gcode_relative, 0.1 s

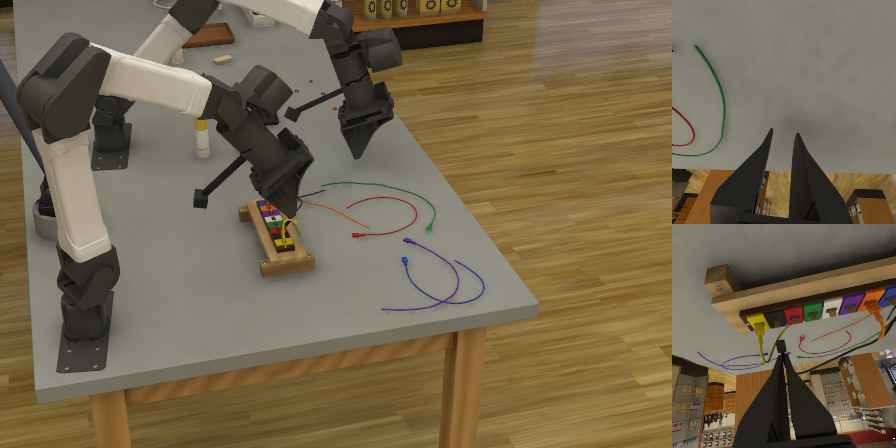R 377 -135 85, 62 10 -78, -16 99 0, 4. L 527 164 33, 32 -8 -94, 18 98 -2, 24. Camera 283 -1601 960, 10 85 -52, 99 -12 0

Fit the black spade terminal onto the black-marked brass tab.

T1 G91 G1 X0.1 Y-0.2 Z-0.6 A0.0 B0.0 C0.0 S3.3
